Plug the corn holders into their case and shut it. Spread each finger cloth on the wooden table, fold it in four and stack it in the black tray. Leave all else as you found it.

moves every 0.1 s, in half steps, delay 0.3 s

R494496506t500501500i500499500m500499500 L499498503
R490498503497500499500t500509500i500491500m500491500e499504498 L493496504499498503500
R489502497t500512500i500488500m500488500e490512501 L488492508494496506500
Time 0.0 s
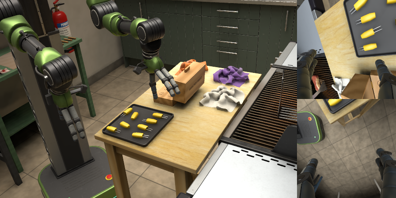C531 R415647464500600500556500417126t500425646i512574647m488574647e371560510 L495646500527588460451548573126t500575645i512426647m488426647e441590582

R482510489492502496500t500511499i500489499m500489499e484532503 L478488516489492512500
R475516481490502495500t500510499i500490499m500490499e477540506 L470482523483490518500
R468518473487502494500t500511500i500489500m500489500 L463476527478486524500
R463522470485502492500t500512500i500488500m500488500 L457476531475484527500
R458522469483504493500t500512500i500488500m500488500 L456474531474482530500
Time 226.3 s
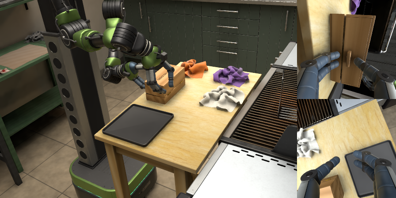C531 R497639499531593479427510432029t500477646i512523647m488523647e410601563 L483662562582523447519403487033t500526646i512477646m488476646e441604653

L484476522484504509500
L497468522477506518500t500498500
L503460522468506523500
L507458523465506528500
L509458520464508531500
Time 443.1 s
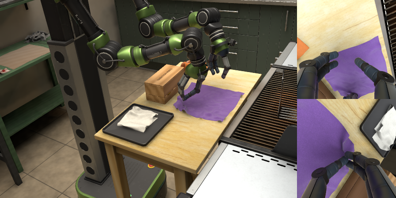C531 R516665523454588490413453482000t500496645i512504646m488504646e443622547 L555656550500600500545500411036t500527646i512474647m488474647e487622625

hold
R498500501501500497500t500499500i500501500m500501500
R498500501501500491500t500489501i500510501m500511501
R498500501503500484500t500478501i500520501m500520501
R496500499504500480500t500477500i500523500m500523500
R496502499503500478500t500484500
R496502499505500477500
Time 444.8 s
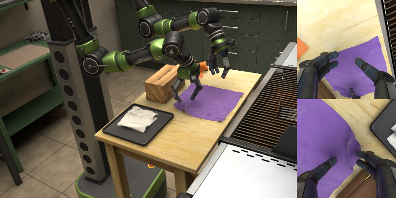C531 R516666523486599497403485479042t500470645i512529646m488529646e427628549 L555656550500600500545500411036t500527646i512474647m488474647e487622625

R498518501
R499520503500500494500
R499520503
R499518503
R498512501
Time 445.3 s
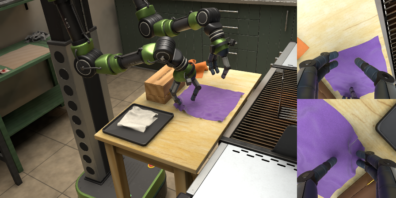C531 R516668523499600500402499480042t500470645i512529646m488529646e421629551 L555656550500600500545500411036t500527646i512474647m488474647e487622625

R498506501
hold
hold
Rt500504500i500497501m500497501
Rt500505500i500496501m500496501
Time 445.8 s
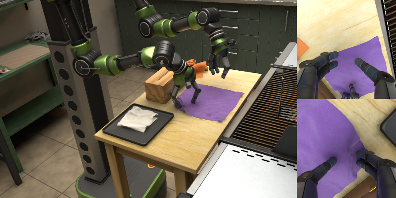C531 R516671523501600500402501479042t500470645i512529646m488529646e419630551 L555656550500600500545499411036t500527646i512474647m488474647e487622625

Rt500505500i500496500
Rt500505500i500495500m500495500
Rt500505500i500495500m500495500
Rt500505500i500495500m500495500
Rt500505500i500495500m500495500
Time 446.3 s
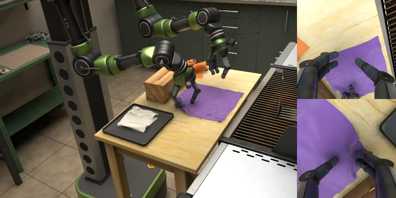C531 R516671523500600500402500479034t500475645i512526647m488526647e420630551 L555656550500600500545499411036t500527646i512474647m488474647e487622625

Rt500505500i500495500m500495500
Rt500505500i500495500m500496500
Rt500505500i500495500m500496500
Rt500505500i500495500m500496500
Rt500505500i500495500m500496500
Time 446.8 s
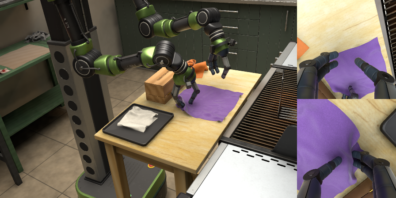C531 R516671523501600500402501479018t500483645i512518646m488519646e420630551 L555656550500600500545499411036t500527646i512474647m488474647e487622625

Rt500505500i500495500m500496500
Rt500505500i500495500m500496500
Rt500505500i500495500m500496500
Rt500504500i500495500m500496500
Rt500504500i500495500m500496500
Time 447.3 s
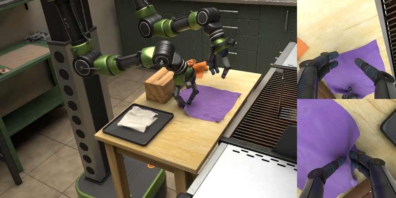C531 R516671523501600500402501479006t500490645i512512646m488514646e419630551 L555656550500600500545499411036t500527646i512474647m488474647e487622625

Rt500504500i500495500m500496500
Rt500505500i500495500m500496500
Rt500500499i500494500m500495500
Rt500500499i500498499m500494500
Rm500494500
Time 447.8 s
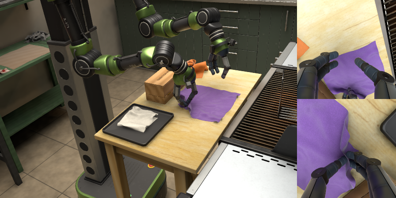C531 R516671523501600500402501479000t500494646i512507647m488509647e419630551 L555656550500600500545499411036t500527646i512474647m488474647e487622625

Ri500500499m500494499
Rt500505498i500495498m500497498
Rt500511495i500490496m500493496
Rt500516492i500486494m500489494
Rt500517491i500486494m500488494
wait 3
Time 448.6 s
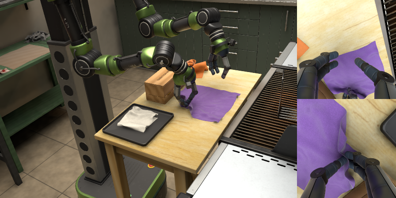C531 R516671523501600500402501479000t500493645i512504646m488504646e419630551 L555656550500600500545499411036t500527646i512474647m488474647e487622625

hold
R497496503499500504500
R499492503499500509500
R499488503497500511500
R501484502498500513500
R503484501495500518500
R505482503495500525500
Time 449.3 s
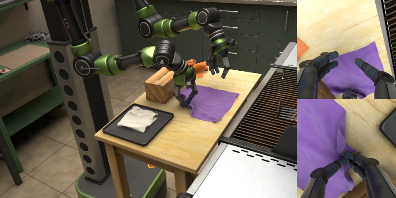C531 R516671523499600500402499479000t500493645i512504646m488504646e420630551 L555656550500600500545500411036t500527646i512474647m488474647e487622625

R505482503494500527500
R505482503495500529500
R505482503493500530500
R507482502493500530500
R506482504494500525500
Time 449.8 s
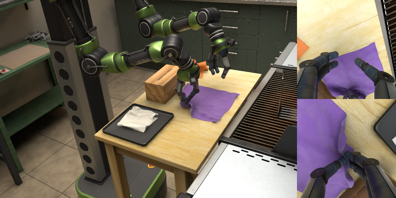C531 R517668523485599497403485479000t500493645i512504646m488504646e428628549 L555656550500600500545499411036t500527646i512474647m488474647e487622625

R503486503496500520500
R501490502498500513500
hold
hold
hold
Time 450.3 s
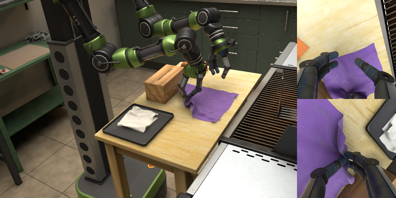C531 R518665523466594493408465481000t500493645i512504646m488504646e439624547 L555656550500600500545500411036t500527646i512474647m488474647e487622625

hold
hold
R498502501500500494500
R496504501503500489500
R494508500503498482500
R492508501506498479500
